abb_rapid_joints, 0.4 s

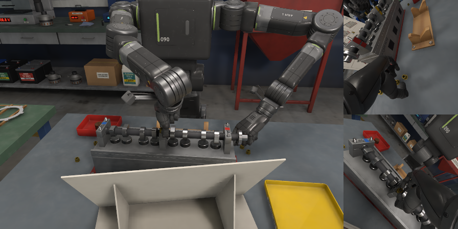R joints 87 -12 -100 30 114 -115 -153, 468 13 159, -1 2 -100, -96 -29 1, 9, tips 17 30 106, 18 65 108, 7 43 74, -10 40 66, -22 39 60. L joints 77 78 -118 116 89 -21 -33, 316 281 19, 0 0 -100, -50 86 0, 24, tips 17 -20 106, 17 -74 108, 6 -44 74, -10 -40 66, -21 -39 59. Torso joints 342. Base. Camera 1079 128 582, -86 -13 -50, -13 99 -2
T_ROB_R: MoveAbsJ [86.5,-12.1,-100.5,30.2,113.7,-114.8,-152.6], vmax, fine, tool0;
T_ROB_R: g_MoveTo 9.2;
T_ROB_R: Set_thumb [17.4,29.7,106.4];
T_ROB_R: Set_index [17.5,64.5,107.7];
T_ROB_R: Set_middle [6.7,43.3,73.6];
T_ROB_R: Set_ring [-10.0,40.3,66.1];
T_ROB_R: Set_little [-21.6,39.2,59.7];
T_ROB_L: MoveAbsJ [77.1,78.1,-117.9,116.1,89.2,-20.6,-32.6], vmax, fine, tool0;
T_ROB_L: g_MoveTo 23.6;
T_ROB_L: Set_thumb [17.0,-20.1,106.2];
T_ROB_L: Set_index [16.5,-73.7,107.6];
T_ROB_L: Set_middle [6.3,-43.7,74.2];
T_ROB_L: Set_ring [-9.7,-40.4,65.8];
T_ROB_L: Set_little [-21.4,-39.2,59.3];
Set_torso [342.4];
Set_base [0.0,0.0,0.0];

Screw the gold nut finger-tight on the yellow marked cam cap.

T_ROB_R: MoveAbsJ [88.3,-14.4,-106.7,31.2,112.5,-115.8,-163.9], vmax, fine, tool0;
T_ROB_R: Set_thumb [17.6,29.5,106.4];
T_ROB_R: Set_index [17.5,64.6,107.7];
T_ROB_R: Set_middle [6.7,43.3,73.8];
T_ROB_R: Set_ring [-10.1,40.5,65.4];
T_ROB_R: Set_little [-21.2,39.2,59.2];
T_ROB_L: MoveAbsJ [77.1,78.0,-117.9,116.1,89.1,-20.6,-32.5], vmax, fine, tool0;
T_ROB_L: g_MoveTo 23.5;
T_ROB_L: Set_thumb [17.0,-19.9,106.2];
T_ROB_L: Set_index [16.1,-73.5,107.6];
T_ROB_L: Set_middle [5.7,-43.7,74.6];
T_ROB_L: Set_ring [-9.8,-40.0,65.8];
T_ROB_L: Set_little [-21.3,-39.1,59.7];
Set_base [0.1,-0.1,0.0];
